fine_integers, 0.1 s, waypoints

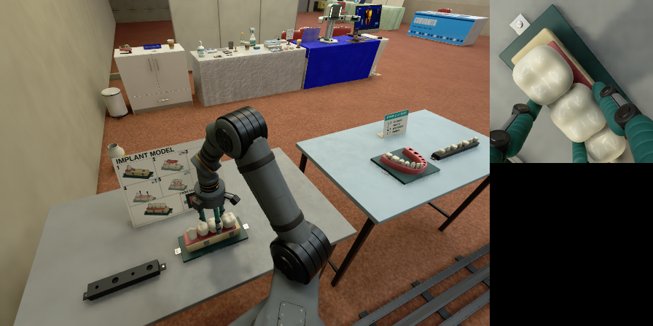R 507 -53 89, 0 0 -100, -99 13 0, 66. Base. Camera 11 124 811, 65 -41 -64, -53 -85 0
50653,-5331,8936,20766,-23566,-63,6568,0,0,0

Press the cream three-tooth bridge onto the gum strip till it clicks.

50686,-5470,8265,20590,-23661,-30,5530,-1,-11,-5
